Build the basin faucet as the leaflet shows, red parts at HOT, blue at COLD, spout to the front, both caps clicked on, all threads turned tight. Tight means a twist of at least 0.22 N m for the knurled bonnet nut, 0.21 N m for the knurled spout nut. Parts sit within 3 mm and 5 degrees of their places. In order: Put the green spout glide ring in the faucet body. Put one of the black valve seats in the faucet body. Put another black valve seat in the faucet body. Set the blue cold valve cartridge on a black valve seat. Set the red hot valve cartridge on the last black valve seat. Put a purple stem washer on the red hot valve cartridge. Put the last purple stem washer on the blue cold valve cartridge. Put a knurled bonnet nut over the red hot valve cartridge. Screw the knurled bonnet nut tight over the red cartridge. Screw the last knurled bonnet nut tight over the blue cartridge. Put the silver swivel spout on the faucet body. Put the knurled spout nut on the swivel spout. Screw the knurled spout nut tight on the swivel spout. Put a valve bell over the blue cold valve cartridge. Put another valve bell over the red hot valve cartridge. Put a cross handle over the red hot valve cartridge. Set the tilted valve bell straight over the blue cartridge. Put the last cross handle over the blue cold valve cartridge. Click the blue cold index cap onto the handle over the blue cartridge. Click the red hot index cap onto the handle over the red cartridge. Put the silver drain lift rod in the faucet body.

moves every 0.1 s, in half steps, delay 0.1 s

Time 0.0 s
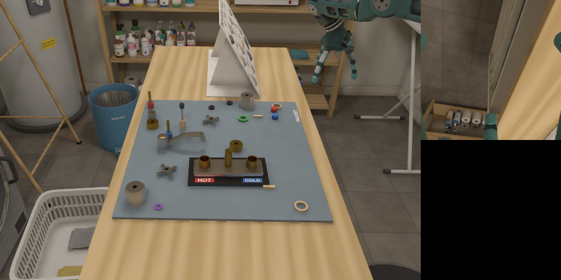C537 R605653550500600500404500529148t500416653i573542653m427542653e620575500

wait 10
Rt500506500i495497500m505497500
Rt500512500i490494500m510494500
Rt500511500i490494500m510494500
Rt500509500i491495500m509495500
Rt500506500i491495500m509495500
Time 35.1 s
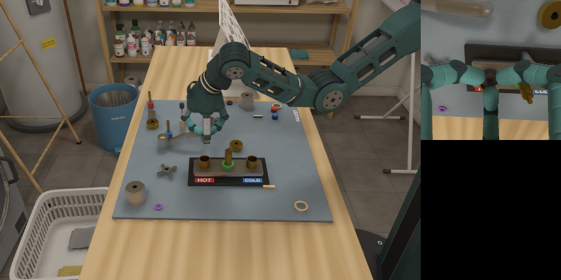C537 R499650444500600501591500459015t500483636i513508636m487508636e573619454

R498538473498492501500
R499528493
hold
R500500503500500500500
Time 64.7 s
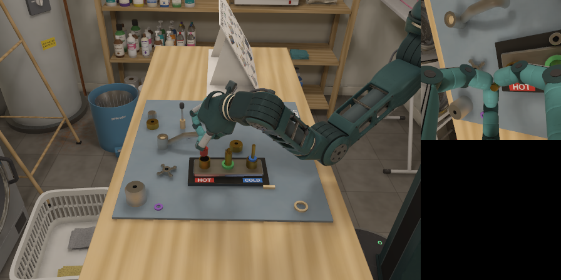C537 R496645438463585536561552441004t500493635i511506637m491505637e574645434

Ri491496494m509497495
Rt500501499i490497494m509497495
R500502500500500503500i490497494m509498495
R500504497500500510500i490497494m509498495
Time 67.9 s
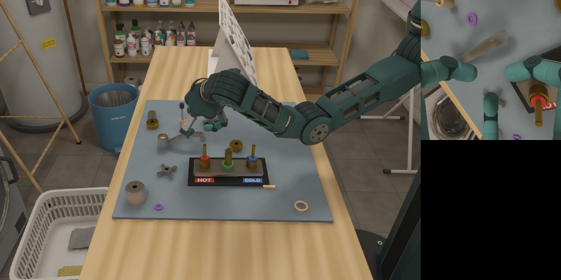C537 R492649457480594528539534414035t500474636i522513637m477513636e563635445

R485522557481528493500
R487528553480528491500
R488536551480528491500
R489548543478526492500
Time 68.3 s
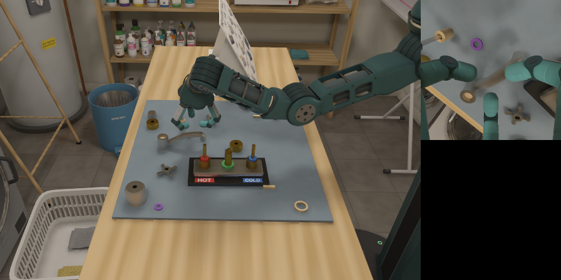C537 R489655469492598517521518404035t500474636i522513637m477513636e557627455

R491556533479524494500
R495552519483518496500
R499542508489512496500
R500526503493506498500
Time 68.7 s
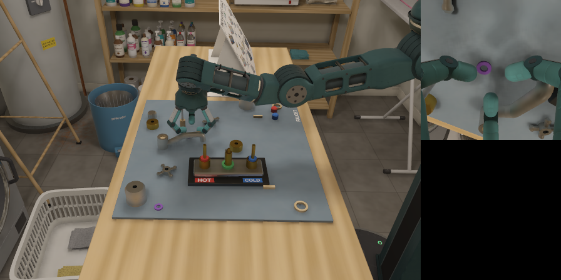C537 R488666476499600503504503400035t500474636i523513637m477513636e554620464

hold
hold
R500500500
hold
R500506500502502499500
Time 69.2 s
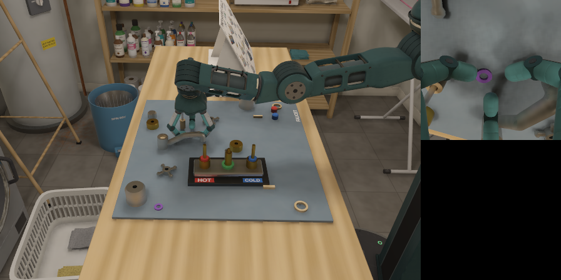C537 R488669476500600500501500400035t500474636i523513637m477513636e553619465

R499512498502506499500
R499518498
R500520500t500503500i498499500m501499500
R500516500t500506500i495497500m504498500
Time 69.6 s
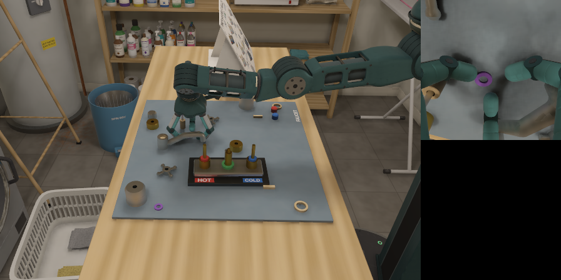C537 R487672476500600500498500400035t500474636i523513637m477513636e553615465

R500506500
Rt500504500m504498500
Rt500503500i496497500m504498500
R498506501500502500500i496498500m504498500
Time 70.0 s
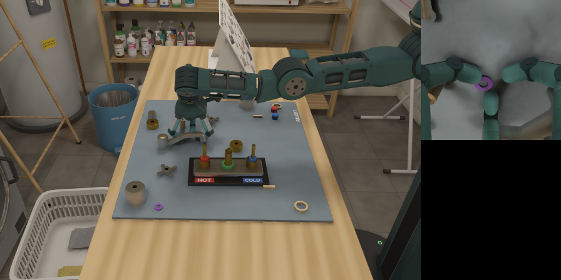C537 R488673476500600500498500400026t500480636i519511636m480511636e553616465

Rt500503500i496498500m504498500
Rt500499499i499500499m501499499
Rt500501498i498499498m504498497
Rt500502498i498499498
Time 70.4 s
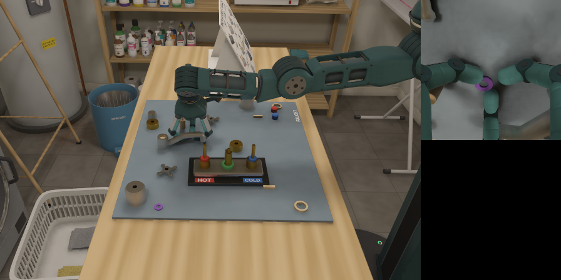C537 R487673476500600500497500400021t500481637i515509636m482510637e553615465

R501504502t500503499i497498498
hold
hold
hold
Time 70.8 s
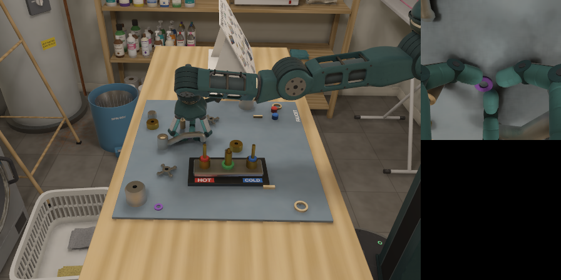C537 R487673476500600500497500400020t500481636i513507634m482510635e553616464

R501496502e497484500
R501482502e497470500
R501464502e500460500
R501452502e500454500
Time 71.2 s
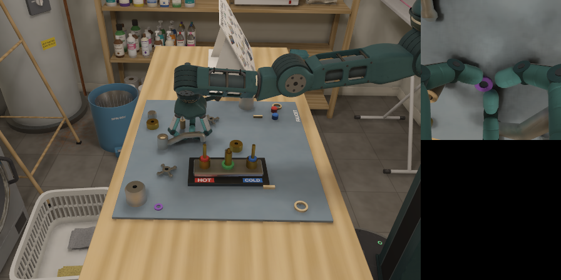C537 R487671476500600500497500400019t500481636i512507634m482510636e553613465

R500444500e500452500
R500444500e500454500
R500452500e500456500
R500460500e500456500
